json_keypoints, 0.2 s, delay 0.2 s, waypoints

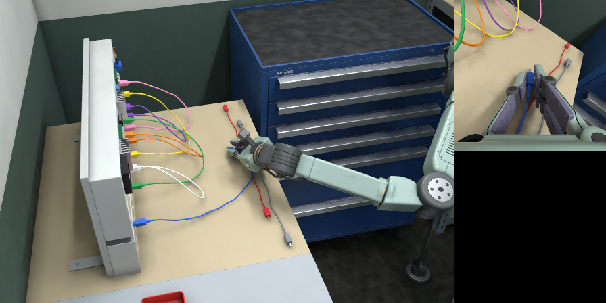R 849 55 25, 51 -73 -44, -66 -67 34, 12. Base. Camera 814 1185 914, 4 -78 -62, -100 -3 -3
{"arm": {"points": [787.4, 143.0, 78.1, 859.6, 65.6, 19.4, 838.3, 44.1, 30.4]}, "base": [0.0, 0.0, 0.000]}

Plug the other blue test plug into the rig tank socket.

{"arm": {"points": [796.8, 153.3, 107.8, 865.3, 71.8, 51.5, 852.1, 58.5, 58.3]}, "base": [0.2, -0.1, 0.000]}
